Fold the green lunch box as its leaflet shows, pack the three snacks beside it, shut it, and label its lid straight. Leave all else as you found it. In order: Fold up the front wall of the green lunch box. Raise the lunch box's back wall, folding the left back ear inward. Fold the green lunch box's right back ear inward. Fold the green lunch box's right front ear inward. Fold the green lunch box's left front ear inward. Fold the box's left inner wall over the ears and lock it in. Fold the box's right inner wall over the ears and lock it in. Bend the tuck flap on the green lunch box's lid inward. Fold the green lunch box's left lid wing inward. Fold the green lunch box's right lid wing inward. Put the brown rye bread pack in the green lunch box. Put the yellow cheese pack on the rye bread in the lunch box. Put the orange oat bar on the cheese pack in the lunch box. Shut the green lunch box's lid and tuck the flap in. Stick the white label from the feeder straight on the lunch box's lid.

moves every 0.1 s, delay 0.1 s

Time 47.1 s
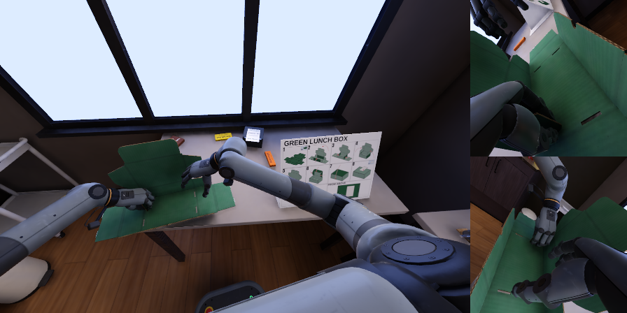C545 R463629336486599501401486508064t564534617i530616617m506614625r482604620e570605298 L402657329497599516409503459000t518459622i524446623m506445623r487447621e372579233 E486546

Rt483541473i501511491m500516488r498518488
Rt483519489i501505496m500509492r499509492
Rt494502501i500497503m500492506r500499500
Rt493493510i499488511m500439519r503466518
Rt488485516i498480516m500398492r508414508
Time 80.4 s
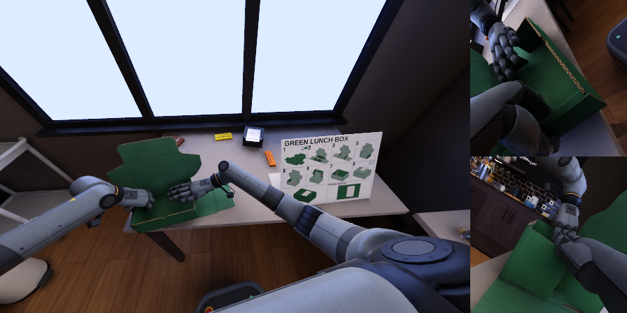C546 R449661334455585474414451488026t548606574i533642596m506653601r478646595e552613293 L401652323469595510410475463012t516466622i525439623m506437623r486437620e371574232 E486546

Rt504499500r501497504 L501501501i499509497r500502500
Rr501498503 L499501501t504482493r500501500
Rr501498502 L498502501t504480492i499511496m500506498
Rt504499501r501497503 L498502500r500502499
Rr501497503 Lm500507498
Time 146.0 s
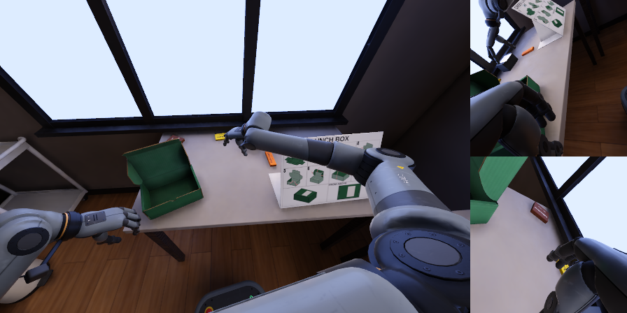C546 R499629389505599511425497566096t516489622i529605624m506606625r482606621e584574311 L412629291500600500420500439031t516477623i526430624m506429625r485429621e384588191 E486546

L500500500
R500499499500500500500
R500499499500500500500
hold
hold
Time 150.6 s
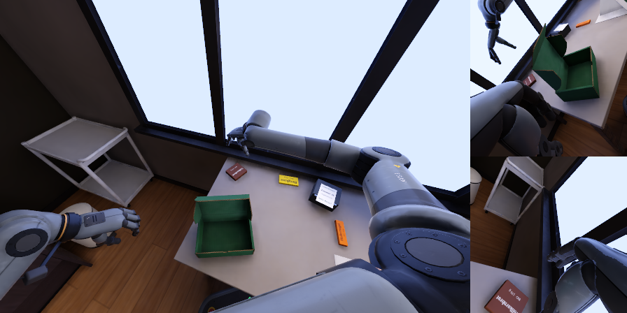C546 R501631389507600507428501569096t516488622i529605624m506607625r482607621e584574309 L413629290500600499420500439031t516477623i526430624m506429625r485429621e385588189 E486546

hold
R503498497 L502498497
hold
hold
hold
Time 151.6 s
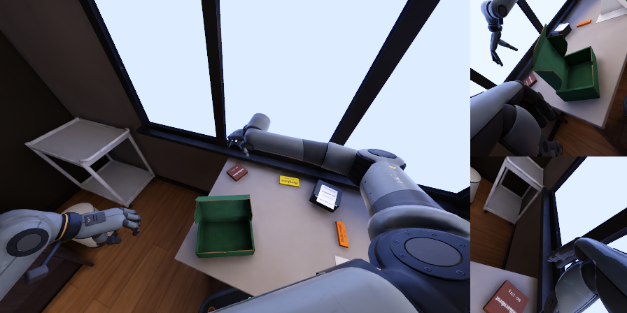C546 R500637392507600507429500570096t516488622i529605624m506607625r482607621e581576313 L412629291499600500420500439031t516477623i526430624m506429625r485429621e384588192 E486546

R497561516500503500500
R497560514501503500500
R497556512501503500500
R499534507
R500512502
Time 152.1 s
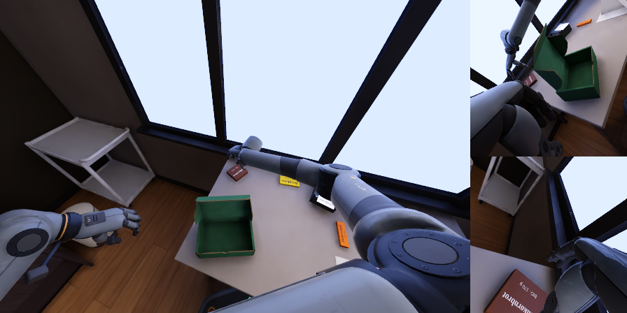C546 R499668399508600506432501574096t516488622i529605624m506607625r482607621e565589312 L412629291500600500420500439031t516477623i526430624m506429625r485429621e384588191 E486546

hold
hold
hold
hold
R499519502
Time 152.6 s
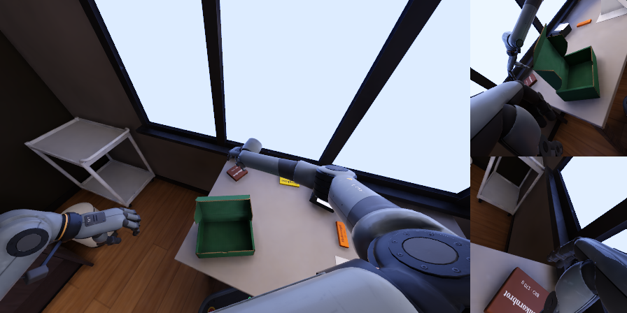C546 R499669399508599507432500574096t516488622i529605624m506607625r482607621e563591312 L412629291500600500420500439031t516477623i526430624m506429625r485429621e384588191 E486546

R500537503
R500539502
R500533502
R500527501
R500520500
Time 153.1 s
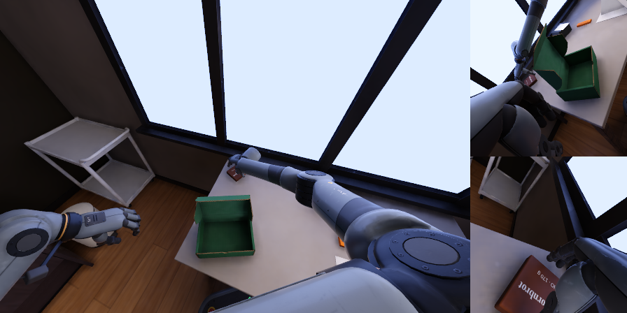C546 R500686400507599507432500574096t516488622i529605624m506607625r482607621e551595311 L412629291500600500420500439031t516477623i526430624m506429625r485429621e384588191 E486546

R500511500
Rt501500500
Ri500502499
hold
Rt500503501i500499500m500498500r500497500
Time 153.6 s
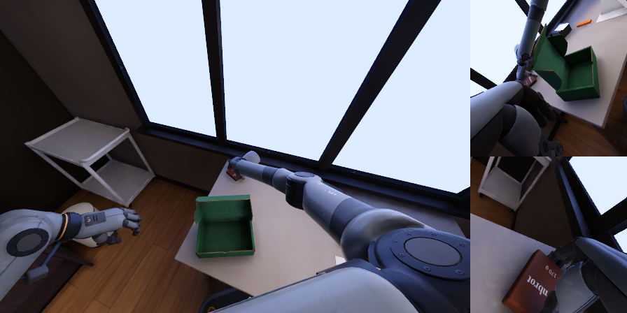C546 R499690400507599508432499574096t517487622i529604624m506607625r482607621e544596310 L412629291500600500420500439031t516477623i526430624m506429625r485429621e384588191 E486546

R500501499m500497500
R500500499t500504501i500501500
R501499499t500504501i500501500m500499500r500495500
Rt500508502i500498500
R500498500t500511503i500495502m500498501
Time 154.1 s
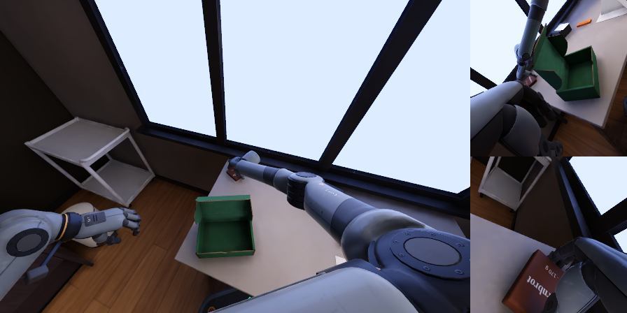C546 R500690400508599508433500574096t517490623i529604624m506604624r482602621e545596310 L412629291500600500420500439031t516477623i526430624m506429625r485429621e384588191 E486546

Rt500512503i500494502
R500498500t500512502i499492502m500494500r500498500
R500498500i499490502r500496500
R500498500r500497501
R500498500r500497501
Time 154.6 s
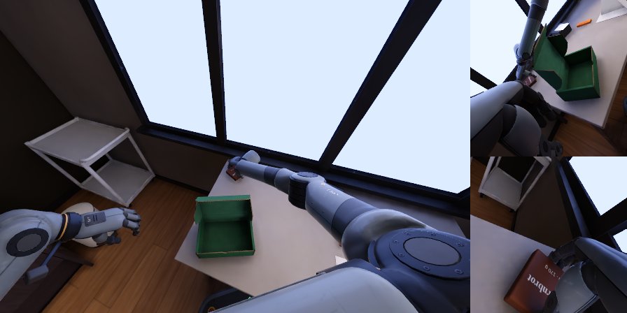C546 R499689400508599507432500574087t517496624i528600625m506599625r483599621e546596310 L412629291500600500420500439031t516477623i526430624m506429625r485429621e384588191 E486546

R500498500i500494501r500497501
Rr500498500
hold
hold
R500480500e523493504
R502461499
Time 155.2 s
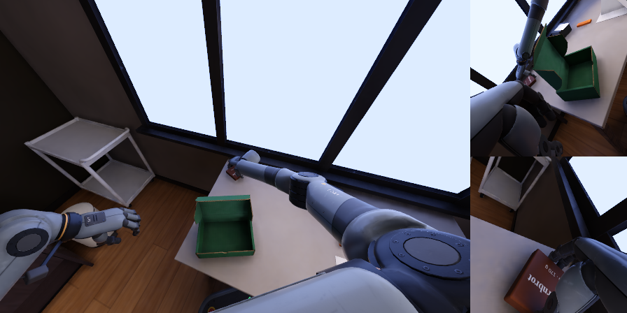C546 R499688400508599507432500574086t517497624i528599625m506599625r483599621e547596310 L413629291500600500420500439031t516477623i526430624m506429625r485429621e384588191 E486546

R509456493500501500500
R516460485500503500500
R528471473500506500500
R539482463500508500500
R545489458500509500500
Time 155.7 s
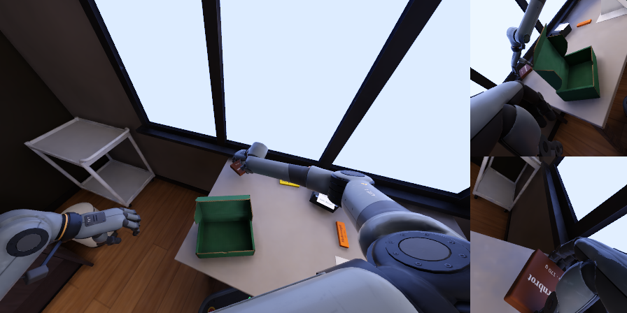C546 R509669391509599507437500578086t517497624i528599625m506599625r483599621e573592308 L413629291500600500420500439031t516477623i526430624m506429625r485429621e384588191 E486546

R545491458500509501500
R543493456500509500500
R540493454499510500500e541487463
R535494450499510500500e537485462
R530495447499510500500e532485460
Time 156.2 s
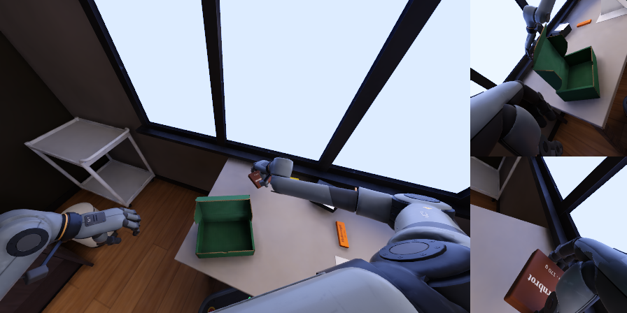C546 R531663367509599506452499588086t517497624i528599625m506599625r483599621e600588287 L412629291500600500420500439031t516477623i526430624m506429625r485429621e384588191 E486546

R525497444499510500500e526486460
R519498442500509500500e522487460
R512499439500509500500e517489462
R507499439499509500500
R504499439499509500500
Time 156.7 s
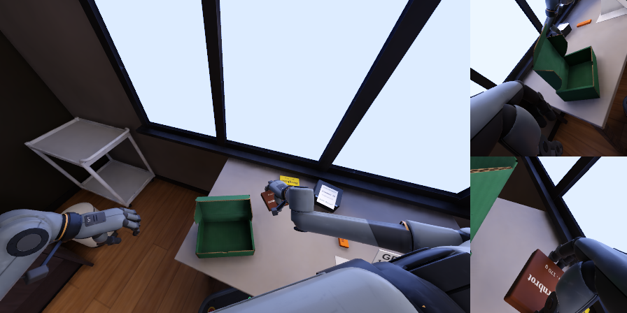C546 R541662335509599504468499595086t517497624i528599625m506599625r483599621e614581265 L412629291500600500420500439031t516477623i526430624m506429625r485429621e384588191 E486546

R502500438499509499500
R500500439500509499500e503499465
R496501440500508500500e500501467
R484501445499508500500
R471501454499507500500
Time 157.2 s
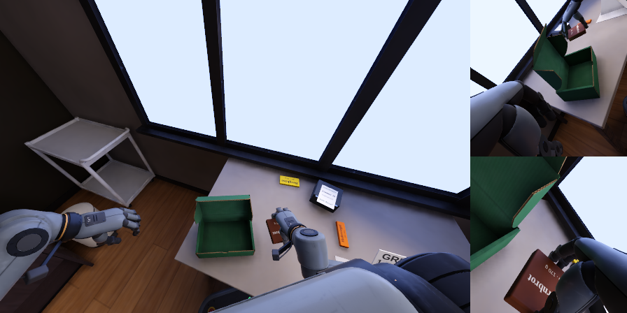C546 R540661302510599503484499599086t517497624i528599625m506599625r483599621e617579245 L412629291500600500420500439031t516477623i526430624m506429625r485429621e384588191 E486546

R459501468499505500500
R450501481499504500500
R446501491
R446501495499501500500t501507502i500495502m500499501r499497500e452548503
R446501497499502500500e449542507
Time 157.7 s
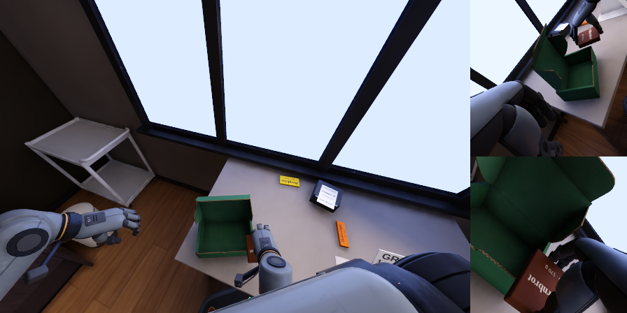C546 R515662289511599502493499600086t517497624i528599625m506599625r483599621e599604234 L412629291500600500420500439031t516477623i526430624m506429625r485429621e384588191 E486546

R446501500t501509501i500493501m500497500r499497500e448535508
R452503512500501501500
R459506526
R470508539i501495501m500499501r499497501
R480508543
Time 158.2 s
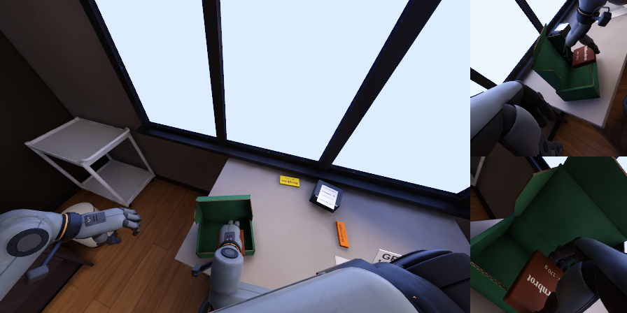C546 R489664296511599501495499600085t518496624i528598625m506598625r483598621e572622241 L413629291500600500420500439031t516477623i526430624m506429625r485429621e384588191 E486546

R490504528
Rt499509502i501495501m500498500r499498500
Ri501494501r499498500
R502499499i501495501r499498500
R501500500i501495501r499498500
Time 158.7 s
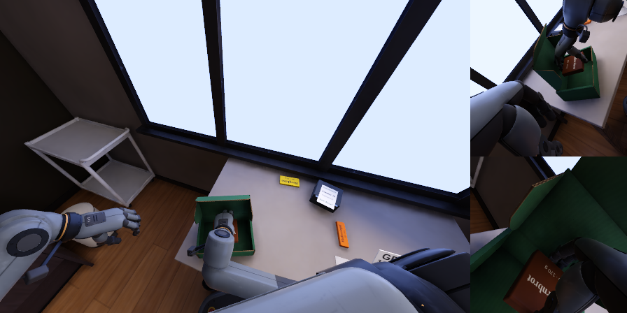C546 R485666306510599501495500600086t517496624i528598625m506598625r483598621e565624247 L412629291500600500420500439031t516477623i526430624m506429625r485429621e384588191 E486546

Ri501495501r499498500
Ri501495501r499497500e502500504
R501500500i501495501r499497501
Ri501495501r499497501
Ri501495501r499497501
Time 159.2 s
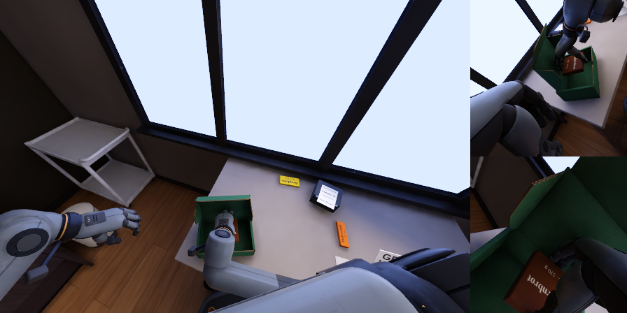C546 R485666306510599501495499600086t517496624i528599625m506598625r483598621e566624248 L413629291500600500420500439031t516477623i526430624m506429625r485429621e384588191 E486546

Ri501495501r499498500
Ri501495501r499498500
R500507501i501495501r499498500
R501522501i501495501r499498500
R502532502i501495501r499497500
R502534502499501500500i501495501r499497501
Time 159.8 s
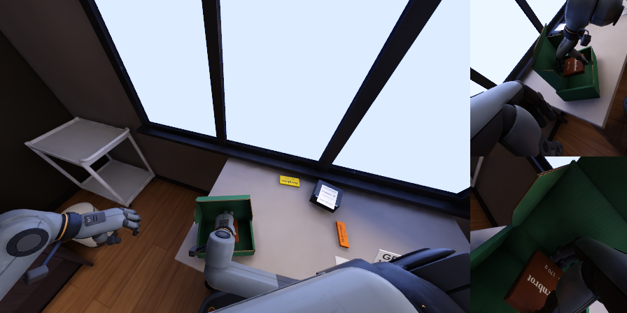C546 R486671306510599501495500600086t517496624i528599625m506599625r483598621e566624248 L413629291500600500420500439031t516477623i526430624m506429625r485429621e384588191 E486546

R501529502i501495501r499497501
R500521501t501509501i501495501r499497501
R500515500i501495501r499498500
R500512500i501495501r499499500
R500509500i501495501r499498500
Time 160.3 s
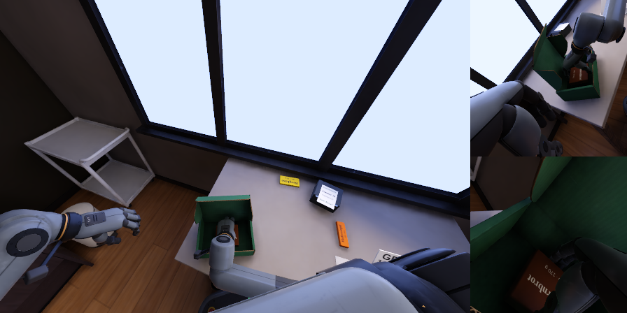C546 R486685306511599500496501600085t517497624i528599625m506598625r483598621e565624248 L413629291500600500420500439031t516477623i526430624m506429625r485429621e384588191 E486546

Ri501495501r499498500
Rt500509501i501495501r499498500
Ri501495501r499498500
Ri501495501r499497500
Ri501495501r499497501
Ri501495501r499497501
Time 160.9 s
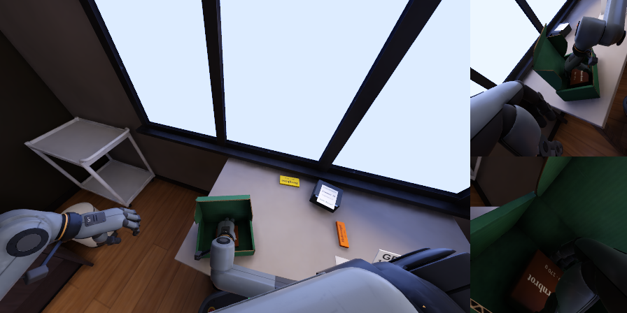C546 R486688307510599500496500600085t517497624i528599625m506598625r483598621e564625248 L412629291500600500420500439031t516477623i526430624m506429625r485429621e384588191 E486546

R500499499i501495501r499497501
Rt499509502i501495501r499498500
Ri502495501r498499500
R500499500i502495501r498499500
Ri502495501r499498500
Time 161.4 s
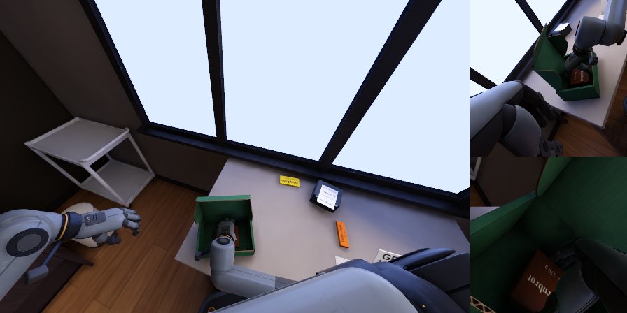C546 R486688306510599500496500600086t517496624i528598625m506598625r483598621e565625248 L412629291500600500420500439031t516477623i526430624m506429625r485429621e384588191 E486546

Rt500507501i501496501m500499500r499498500
R500500500t500502500i500499500r500499500
R500501500t500499500i500501500m500501500r500501500
Rt500499500i500501500r500502500
Rt500499500i500502500m500502500r500502500
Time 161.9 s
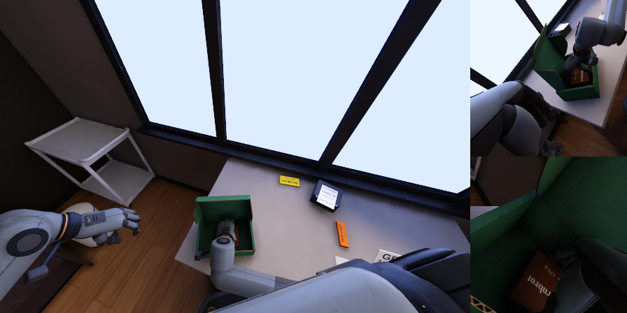C546 R486688306511599500496500600089t516494624i528600625m506599625r483599621e564625248 L412629291500600500420500439031t516477623i526430624m506429625r485429621e384588191 E486546

R500500501
R500500501r500501500
hold
R500497500e502500503
R500488500e503499503
R500476501
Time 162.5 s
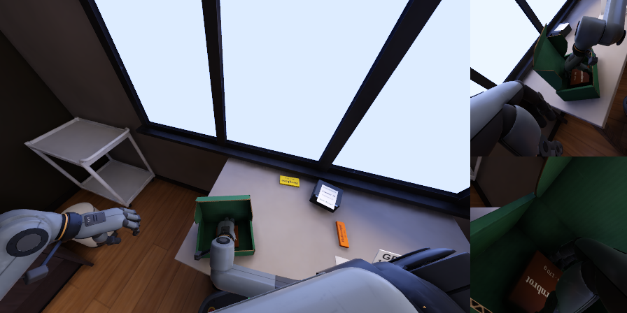C546 R486687307510599500496500600092t516493624i529601625m506601625r483601621e565624249 L412629291500600500420500439031t516477623i526430624m506429625r485429621e384588191 E486546

R500464499r500501500
R501456497500501500500i500499500r500501500
R504456491t500499500
R508462482t501502500i500498500m500499499r500498500e508498491
R516477469t501503501m500501500r500496500e519494484
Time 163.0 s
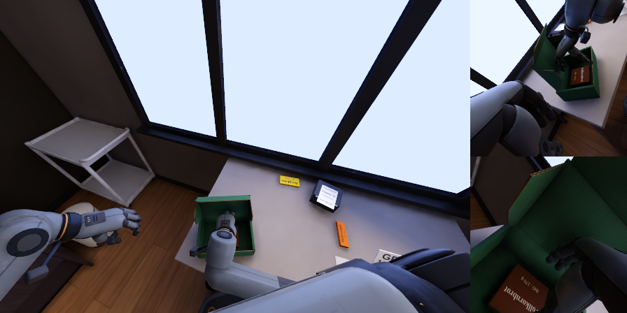C546 R487666304510600500496500600091t516493624i528600625m506601625r482602621e566624246 L413629291500600500420500439031t516477623i526430624m506429625r485429621e384588191 E486546

R525491461t501512503i500494502m500498500r500495500e529489476
R539497467t500501500i500496500m500496500e541481475
R551499479500501499500m500496500r500496500e551472480
R559500493500502499500t499497498i500500499m500496500e555464486
R563500503500503500500t500500499i500498499m500496500r500497500e555457492
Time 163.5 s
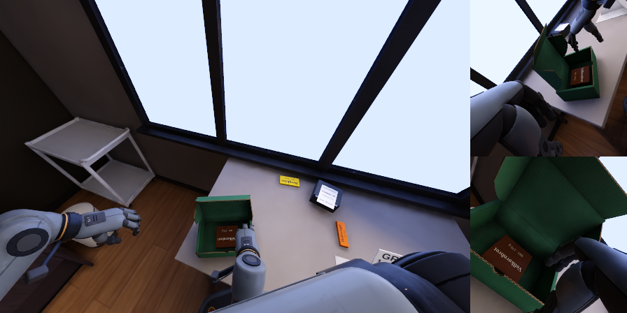C546 R507661289510599500497500600082t517497624i528595625m506597625r483595621e585616236 L412629291500600500420500439031t516477623i526430624m506429625r485429621e384588191 E486546

R563501511500503500500t500502500e551452497
R560501519t500502500i500499500m500500499r500498500e543450503
R553503531500503499500t500514501i500494501m500496500e532459511
R544504542501504499500t500502500i500499500m500499500e520473518
R534506551501504499500t500508501i500493500m500496500e510488522
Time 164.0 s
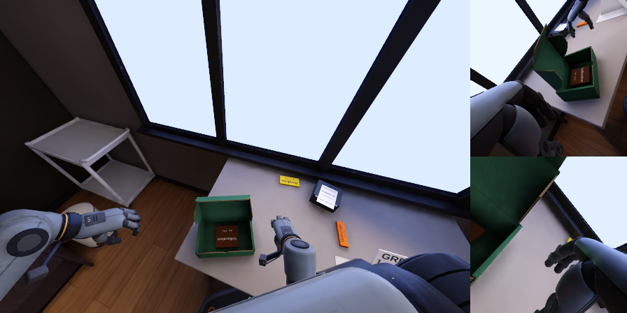C546 R539662300510599499503500600070t517505625i528590625m506592625r483593621e610591236 L412629291500600500420500439031t516477623i526430624m506429625r485429621e384588191 E486546

R526507557501504500500t500495499i500503499m500501500e503500525
R522507560501504500500e498506528
R521507560501504499500e495509529
R520507560501504499500e493510529
R520507560502504500500e491510529
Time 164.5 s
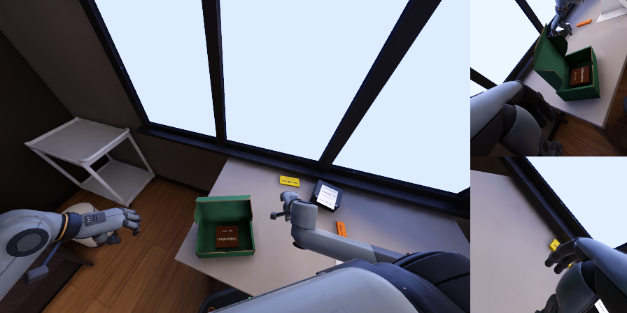C546 R554666332511599500510499599075t517501624i528592624m506593625r483592621e612589250 L412629291500600500420500439031t516477623i526430624m506429625r485429621e384588191 E486546

R520507561502503500500
R520508560501503500500
R520508559501504500500
R520508559501504500500
R520508560501504500500e479508537
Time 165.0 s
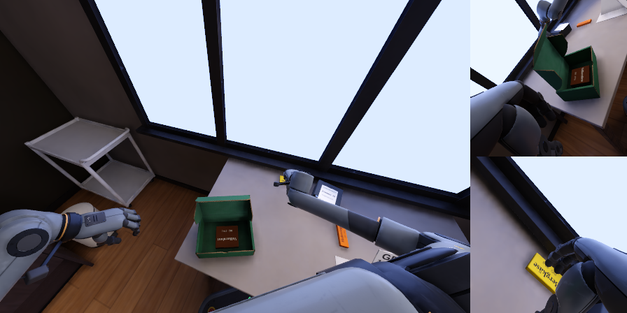C546 R565671365510599500518498598075t517501624i528592624m506593625r483592621e605595267 L412629291500600500420500439031t516477623i526430624m506429625r485429621e384588191 E486546

R518507555502503499500e478505536
R511504534502502499500
hold
R500501499i500499500
hold
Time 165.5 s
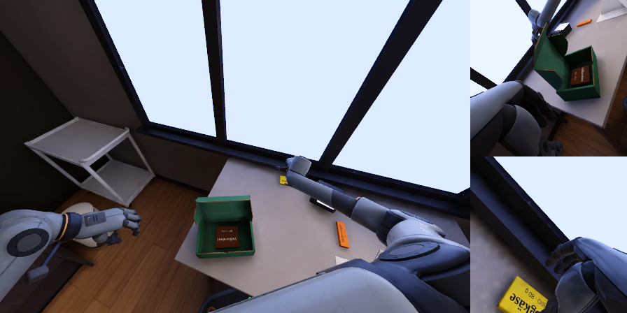C546 R572673384511599501522496598075t517501624i528592624m506593625r483592621e597598281 L412629291500600500420500439031t516477623i526430624m506429625r485429621e384588191 E486546

R500502499i500498500r500499500
R502513500500499500500t500501500i500499500m500499500
R504524500t500502500m500498500r500498500
R504526499t500505501i500497501r500499500
R503523498t500501500i500499500r500499500
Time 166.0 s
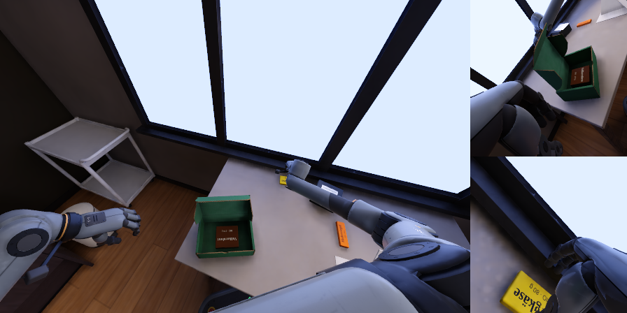C546 R573680384511599502521496598072t517502624i528591624m506589624r483591621e595600281 L412629291500600500420500439031t516477623i526430624m506429625r485429621e384588191 E486546

R502523498
R503524501i500501500m500505501
R503529501m500506501
R503533500r500502500
R504533500492499502500m500508502r500503500
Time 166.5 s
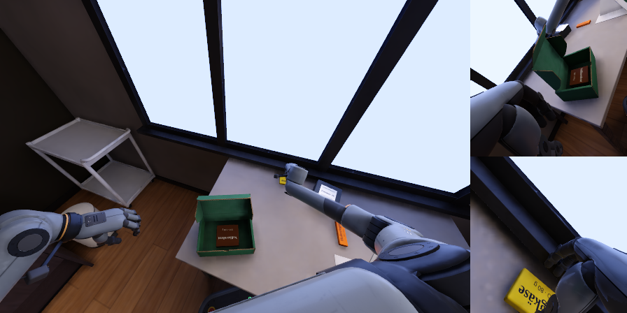C545 R573683387513599509521488597069t517503624i528590625m506586623r484589621e592604284 L413629292500600501420500439031t516477623i526430624m506429625r485429621e385589194 E486546

hold
Rm500507503
Rm500508504r500503500
R503508507499500500500 L503502509 B500500500
Rm500509504
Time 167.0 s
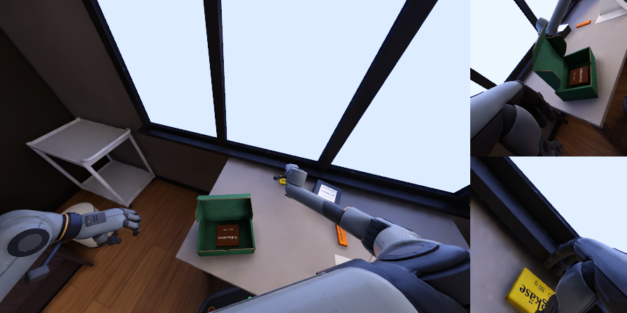C545 R574683387515598513520484597070t517503624i528590625m506588624r483591621e591605283 L413629292500600501420500439031t516477623i526430624m506429625r485429621e385589194 E486546

Rr500499500
Rm500513501r500504500 L501499503
R503509504494499502500m500514500
R502508504m500515500r500504499
Rm500515499r500504499
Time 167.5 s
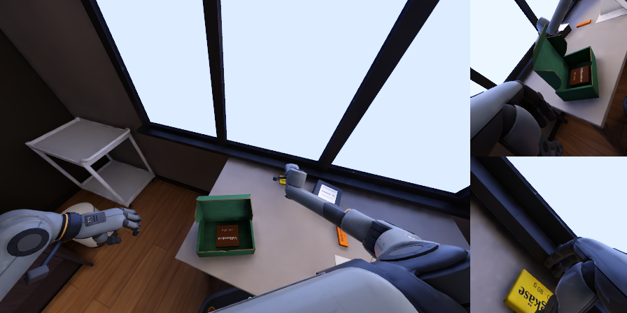C545 R573683386516598514520483596069t517503624i528590625m506586626r484589621e591606280 L413629291500600500420500439031t516477623i526430624m506429625r485429621e385589193 E486546

R502507504m500515499r500504499 L502501504
R503507503m500516499
R503506503m500516498r500503500
R502505503
R502504503m500515498
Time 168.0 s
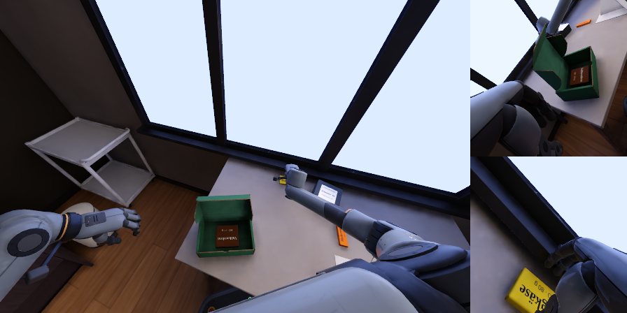C545 R573683384515598512520485597070t517503624i528590625m506589625r483592620e592605279 L413629291500600500420500439031t516477623i526430624m506429625r485429621e385588192 E486546

R502503503
R502502502
R502502501t500499500i500501500m500515499r500499500
R501501497497499503500
R501499491496499506500t500497500i500503500m500515498r500501500
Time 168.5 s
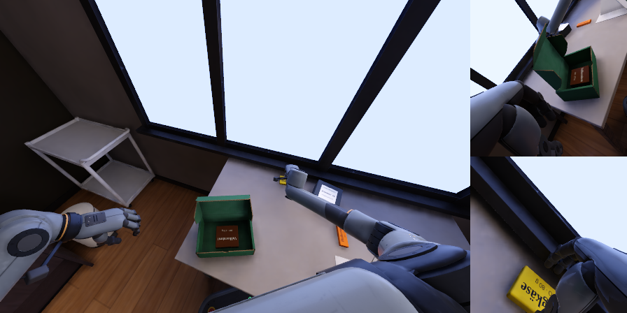C546 R572683383514598511520486597073t517502624i528591625m506594625r483593621e592605278 L413629291500600500420500439031t516477623i526430624m506429625r485429621e385588191 E486546

R501499490496499506500m500512498
R502500491t500496500i500504500m500508498r500504500
R502501492498500502500t500497500i500503500m500501500
R502501493499500502500t500496500i500505500m500494501r500505500
R502501493499500502500t500496500m500492502
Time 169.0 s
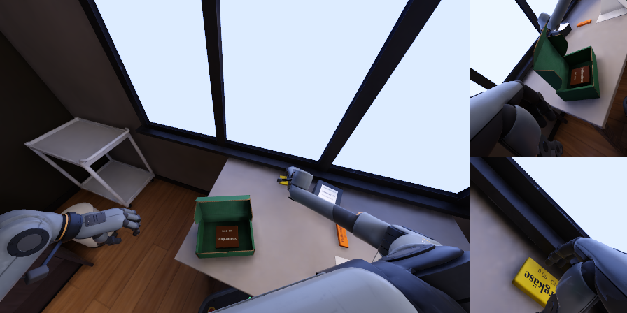C546 R573683377507600506520492598087t516498624i528595625m506607623r483596621e596603274 L412629291500600500420500439031t516477623i526430624m506429625r485429621e384588191 E486546

R502501494499500502500t500496500i500504500r500504500
R502501494499500502500t500496500i500503500m500499501r500503500
R502502493499499502500r500503500
R503501493t501497499i500503499m500503500r500504500
R503501494499500501500i500502500
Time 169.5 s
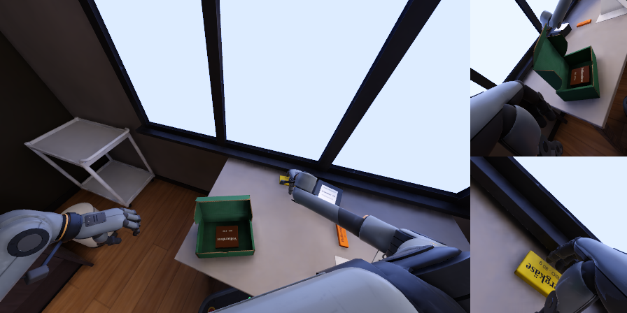C546 R574684373503600505519495598093t516492623i529601625m506601625r483601621e598602271 L412629291500600500420500439031t516477623i526430624m506429625r485429621e384588191 E486546

R502502494499500502500t501496499i500504499m500505500r500504500
R502503494499500502500t500499500i500501500m500501500r500500501
R501506495t500497499i500502499m500503500r500503500
R500509497
R500507499
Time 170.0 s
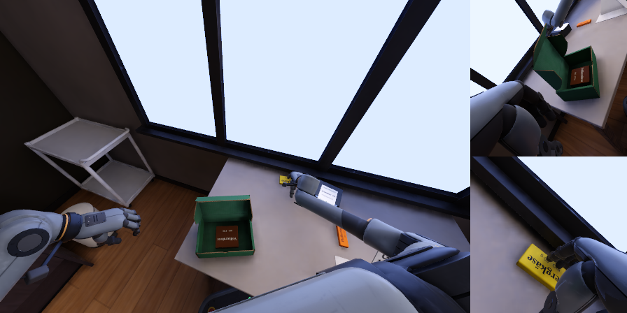C546 R574686370501600504520496598096t517488622i529604624m506606625r482606621e600601269 L412629291500600500420500439031t516477623i526430624m506429625r485429621e384588191 E486546

hold
hold
hold
Rm500501500e504492506
R500502500e509484513
Re511479517
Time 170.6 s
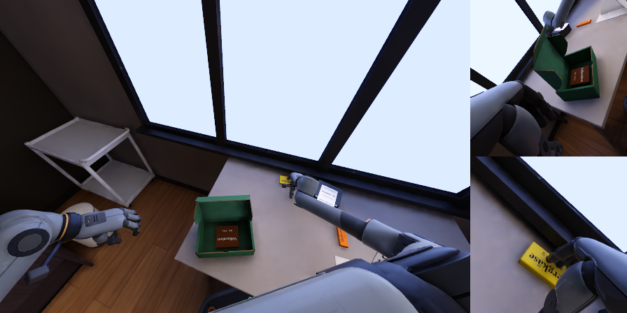C546 R574687370501600504520496598096t517487622i529602625m506607625r482607621e600601270 L413629291500600500420500439031t516477623i526430624m506429625r485429621e384588191 E486546

R500501500499500501500e509478518
Re507479518
Re505480519
R499502500e504479517
Re501482518
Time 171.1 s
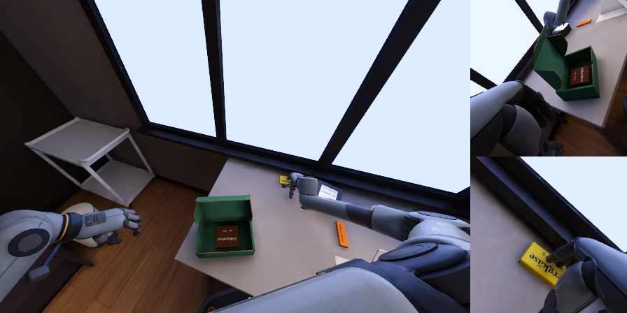C546 R575687370501600504520496598096t517487622i529602625m506608624r482607621e604590279 L412629291500600500420500439031t516477623i526430624m506429625r485429621e384588191 E486546

Re500482517
Re500486513
Rm500499500
R500501500
hold
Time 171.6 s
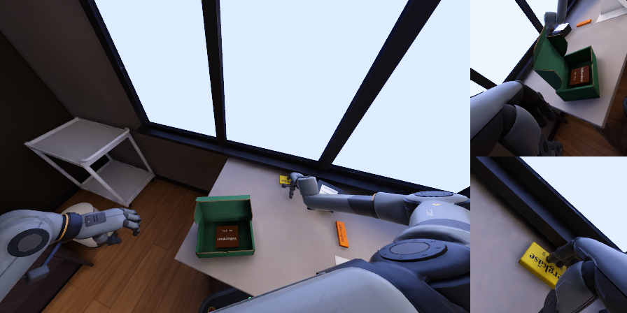C546 R575687370501600504520496598096t517487622i529602625m506608624r482607621e605582286 L413629291500600500420500439031t516477623i526430624m506429625r485429621e384588191 E486546

Rm500499501
R500501500500499500500
R500503500503499500500
R499504499506500499500
R499504498506500499500m500499500
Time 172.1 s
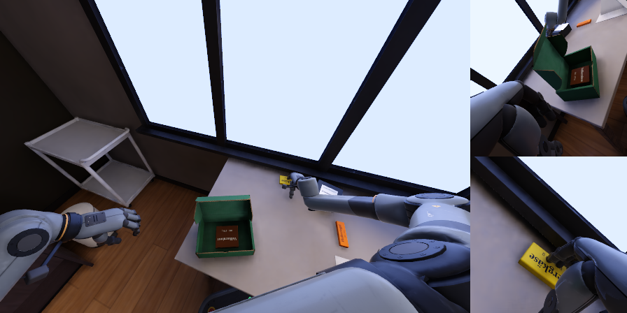C546 R575687370501600507519493598096t517487622i529602625m506607625r482607621e605583285 L413629291500600500420500439031t516477623i526430624m506429625r485429621e384588191 E486546

R499503498505500499500
R498501495503500500500
R496501491
R494501489m500501500
R494502488
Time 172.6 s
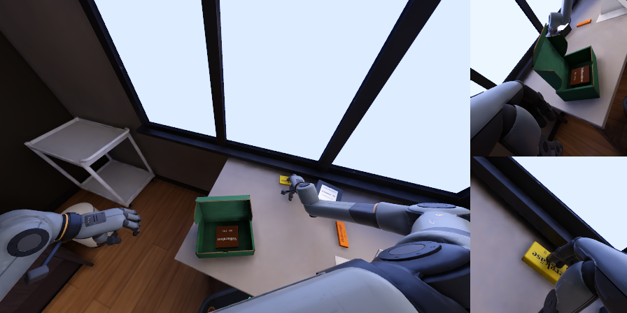C546 R573688367502599513519486597096t517487622i529602625m506606625r482607621e605586281 L412629291500600500420500439031t516477623i526430624m506429625r485429621e384588191 E486546

R494502487
R494502487
R495503488
R495503488
R496503491i500504499m500499500
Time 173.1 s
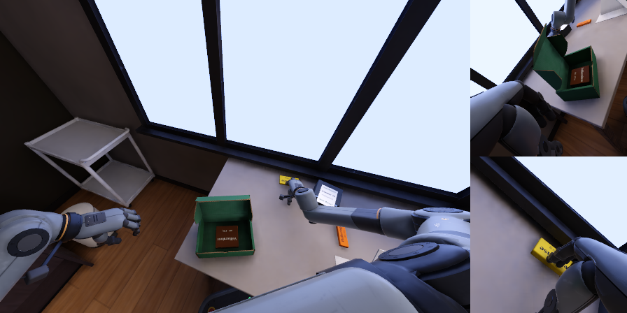C546 R570688361502599513519486597096t517488622i529602625m506608625r482607621e607586278 L412629291500600500420500439031t516477623i526430624m506429625r485429621e384588191 E486546

hold
R500503499m500498500
Rt501498499
hold
Rt501497498
Rt501496498m500498501
Rt501495498
